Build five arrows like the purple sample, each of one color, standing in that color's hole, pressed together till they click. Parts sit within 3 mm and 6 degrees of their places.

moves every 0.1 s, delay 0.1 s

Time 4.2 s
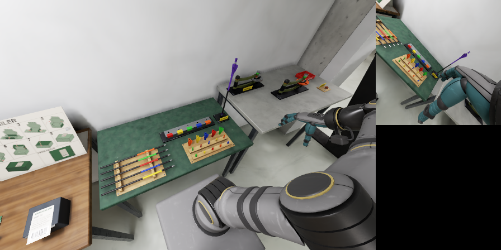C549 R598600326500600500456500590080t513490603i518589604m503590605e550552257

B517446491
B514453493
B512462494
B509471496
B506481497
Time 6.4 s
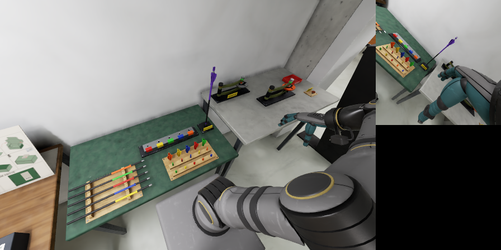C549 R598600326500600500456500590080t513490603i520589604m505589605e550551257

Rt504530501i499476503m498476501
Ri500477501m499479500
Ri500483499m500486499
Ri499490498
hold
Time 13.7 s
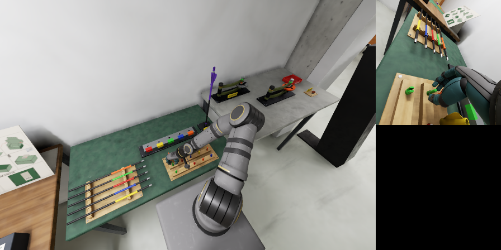C549 R482696342500600500401500515015t513525604i520553605m505553605e552585329

Rt500504500i500495500m500495500
Rt500504500i500495500m500495500
Rt500504500i500495500m500495500
Rt500504500i500494500m500495500
Rt500504500m500495500
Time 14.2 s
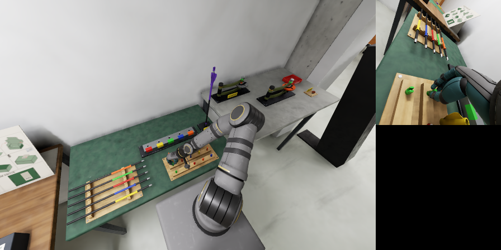C549 R482696342500600500401500515002t513531604i520546606m505546605e552585329

Rt500502499i499498499m500499499
Rt500503499i499499499
R500498500i499499499m500500499
R500493500
R500483500i500501500
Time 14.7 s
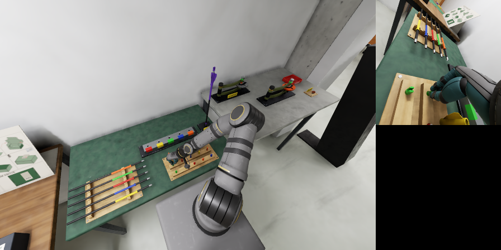C549 R482696342500600500401500515000t512531605i519542605m505544605e552585329

R500465500
R499448502
R498439511
R496443523e520485476
R493462541
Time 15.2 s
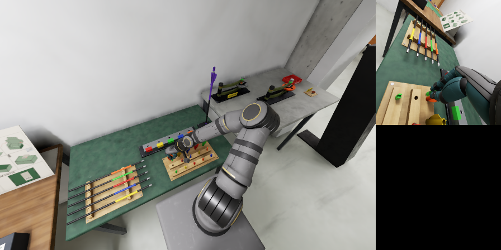C549 R482679344500600500401500515000t512531605i519542605m505544605e557577322

R489481556
R487496566
R486502570
R487505571
R487508569
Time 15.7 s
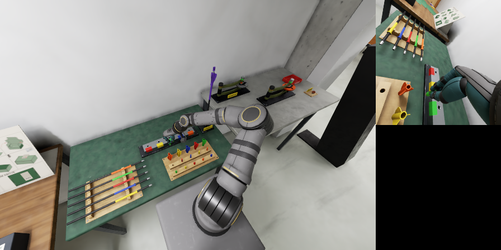C549 R477672367500600500401500515000t512531605i519542605m505544605e558584325

R488519562
R490529550
R494531531
R497525515t502504499
R500514505
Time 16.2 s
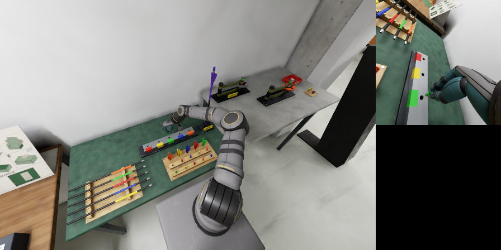C549 R473680388500600499401500515000t512531605i519542605m505544605e549600335

R500506501
hold
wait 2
R500503500
R499508499
R499513499
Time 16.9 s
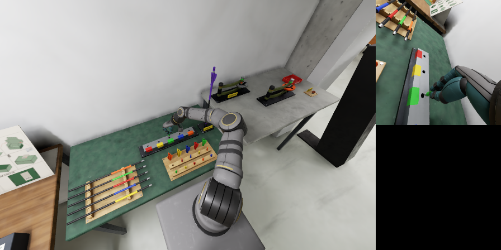C549 R473683389500600500401500515000t512531605i519542605m505544605e547603336

R500515500
R500517500
R500518500
R499517500
R499514500
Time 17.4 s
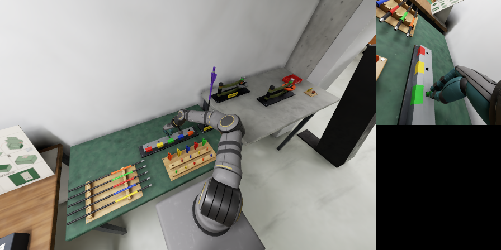C549 R473690389500600500401500515000t512531605i519542605m505544605e546607337

R499509500
R500505500
hold
hold
hold
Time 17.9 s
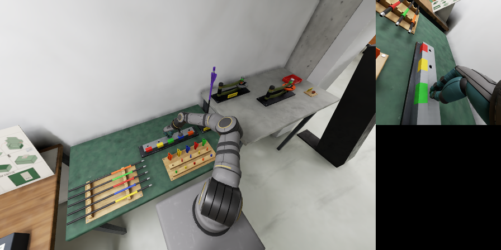C549 R473694389500600500401500515000t512531605i519542605m505544605e545609337

Rt502503499
Rt501501500i500501500
Rt500499500m500501500
Rt500499500i500502501m500502500
Rt500498500i500503501m500503500
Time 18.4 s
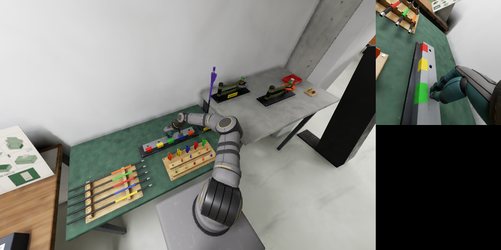C549 R473694389500600500401500515001t512530605i519542605m505545605e545609337

Rt500498500i500504501m500503500
Rt500495500i500508500m500506500
Rt500493500i501515499m500508500
Rt501496499i500514498m500506500
Ri501507499
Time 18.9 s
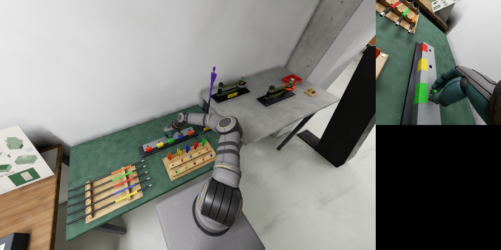C549 R473694389500600500401500515015t512524605i519552606m505553605e545609337

Rt501500500
Ri501498500
R500499500
R500494500
R501486499i500499501
R505474492
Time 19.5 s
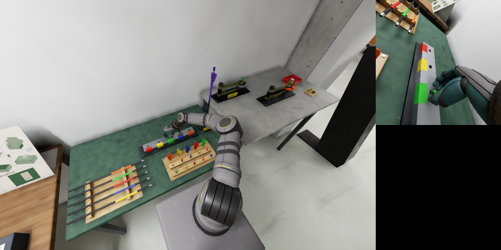C549 R473693389500600500401500515019t513523605i520555605m505554605e546609337

R511466482
R518469468e530466484
R525480456
R529489449
R531494446
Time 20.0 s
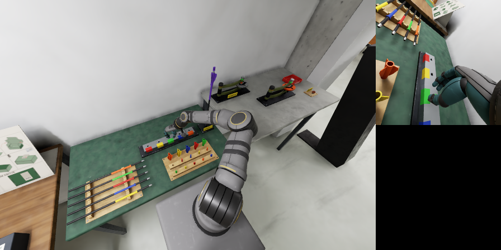C549 R479682378500600501401500515018t513523605i520554606m505554605e554598333

R531495446
R531497446
R530501447
R528509450
R520526463
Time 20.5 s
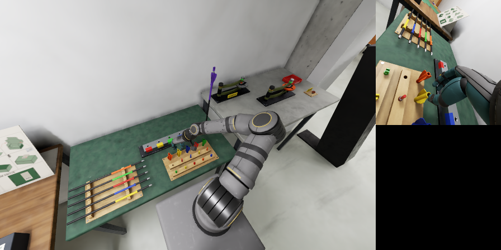C549 R490681359500600501401500515018t513523605i520554606m505554605e567586321

R512540478
R505541491
R502532497
R501518500
R500508500
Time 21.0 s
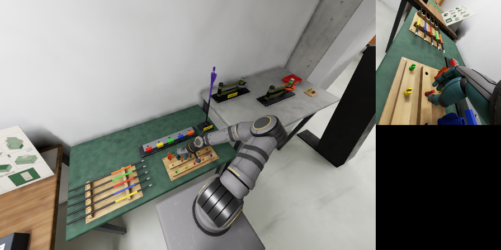C549 R496694349500600500401500515018t513523605i520554606m505554605e570591320

hold
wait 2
Rt500506500i500493500m500495500
hold
Ri500493499m500495500
Rt500505500i500493499m500495500
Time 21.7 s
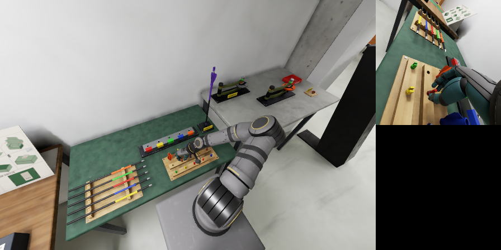C549 R496696349500600500401500515013t513526605i520551606m505552605e569592321

Rt500505500i500494500m500495500
Rt500505500m500495500
Rt500506500m500495500
Rt500504499i499497499m500499499
R500497500t500504498
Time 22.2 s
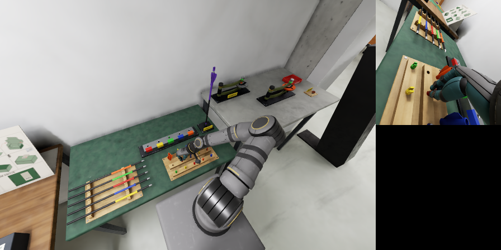C549 R496696349500600500401500515000t513532605i521543606m505545606e569592321

R500491500
R500476501
R500456501
R494442503
R485438506
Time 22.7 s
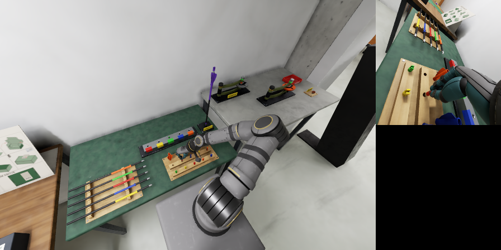C549 R496691349500600500401500515000t513533604i520542606m506546605e570588318

R470450512
R453470519
R440488525
R433499528
R432502529
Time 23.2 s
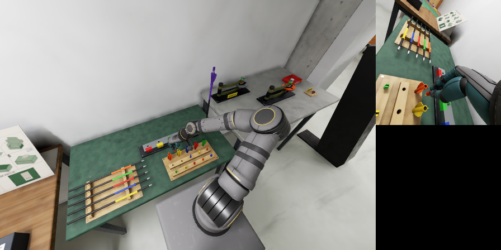C549 R483671354500600500401500515000t513533604i520542606m506546605e562578319

R432503528
R432504528
R433504528
R437511527e448529521
R445524524
